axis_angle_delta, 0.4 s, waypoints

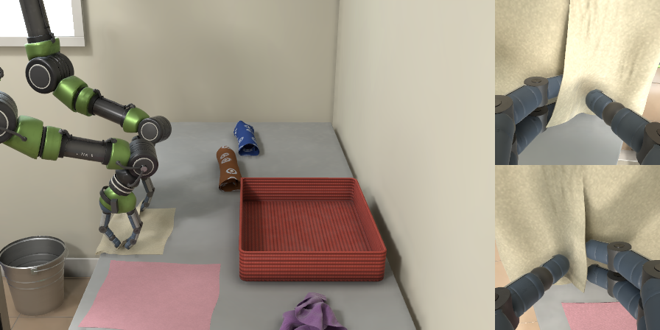R 366 -111 824, 4 0 -100, 100 -1 4, 12, tips 0 -15 146, 12 14 147, -12 14 147. L 367 105 824, 4 0 -100, -100 1 -4, 12, tips 0 16 146, 12 -13 147, -12 -13 147. Base. Camera 677 -1503 1587, 0 93 -37, 100 0 0

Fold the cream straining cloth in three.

right position: 1.3 0.0 0.0; rotation: -0.16 -0.97 0.18 0.2; gripper: 2.8; thumb: 0.0 -0.8 0.0; index: 0.0 0.8 0.0; middle: 0.0 0.8 0.0
left position: 1.2 0.0 0.0; gripper: 2.8; thumb: 0.0 0.8 0.0; index: 0.0 -0.9 0.0; middle: 0.0 -1.0 0.0
base: 0.0 0.0 0.0
